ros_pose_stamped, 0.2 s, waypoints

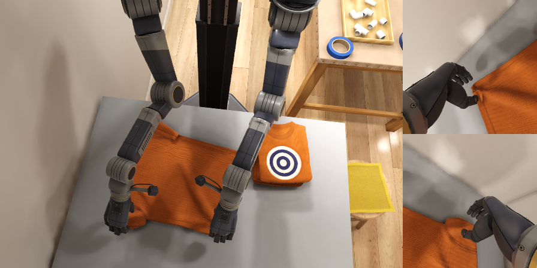R 650 -217 853, 0 0 -100, 99 -15 0, 42, tips 15 18 125, 21 75 125, 4 75 125, -12 75 122, -28 78 109. L 628 83 852, 0 0 -100, -98 18 0, 42, tips 15 -18 124, 21 -75 125, 4 -75 125, -12 -76 122, -28 -77 109. Base. Camera 739 56 1890, -38 -6 -92, -13 99 -1
right_pose: {position: {x: 0.6498, y: -0.2165, z: 0.8527}, orientation: {x: 0.757, y: 0.653, z: 0.001, w: 0.002}}
right_gripper: {position: 0.0419}
right_thumb: {thumb_x: 0.0150, thumb_y: 0.0183, thumb_z: 0.1245}
right_index: {index_x: 0.0208, index_y: 0.0752, index_z: 0.1251}
right_middle: {middle_x: 0.0043, middle_y: 0.0752, middle_z: 0.1250}
right_ring: {ring_x: -0.0124, ring_y: 0.0755, ring_z: 0.1217}
right_little: {little_x: -0.0279, little_y: 0.0776, little_z: 0.1091}
left_pose: {position: {x: 0.6282, y: 0.0833, z: 0.8518}, orientation: {x: -0.641, y: 0.768, z: 0.001, w: 0.000}}
left_gripper: {position: 0.0423}
left_thumb: {thumb_x: 0.0148, thumb_y: -0.0180, thumb_z: 0.1243}
left_index: {index_x: 0.0208, index_y: -0.0753, index_z: 0.1253}
left_middle: {middle_x: 0.0041, middle_y: -0.0754, middle_z: 0.1253}
left_ring: {ring_x: -0.0123, ring_y: -0.0758, ring_z: 0.1217}
left_little: {little_x: -0.0276, little_y: -0.0774, little_z: 0.1091}
base: {forward: 0.0000, left: 0.0000, turn_left: 0.000}

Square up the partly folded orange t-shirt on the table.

right_pose: {position: {x: 0.6501, y: -0.2182, z: 0.8504}, orientation: {x: 0.757, y: 0.654, z: 0.001, w: 0.002}}
right_gripper: {position: 0.0350}
right_thumb: {thumb_x: 0.0155, thumb_y: 0.0248, thumb_z: 0.1240}
right_index: {index_x: 0.0208, index_y: 0.0722, index_z: 0.1251}
right_middle: {middle_x: 0.0043, middle_y: 0.0727, middle_z: 0.1250}
right_ring: {ring_x: -0.0124, ring_y: 0.0724, ring_z: 0.1217}
right_little: {little_x: -0.0279, little_y: 0.0746, little_z: 0.1091}
left_pose: {position: {x: 0.6298, y: 0.0834, z: 0.8501}, orientation: {x: -0.640, y: 0.768, z: 0.001, w: 0.000}}
left_gripper: {position: 0.0344}
left_thumb: {thumb_x: 0.0153, thumb_y: -0.0250, thumb_z: 0.1233}
left_index: {index_x: 0.0208, index_y: -0.0713, index_z: 0.1248}
left_middle: {middle_x: 0.0041, middle_y: -0.0724, middle_z: 0.1248}
left_ring: {ring_x: -0.0123, ring_y: -0.0728, ring_z: 0.1217}
left_little: {little_x: -0.0276, little_y: -0.0744, little_z: 0.1091}
base: {forward: -0.0001, left: -0.0001, turn_left: 0.000}
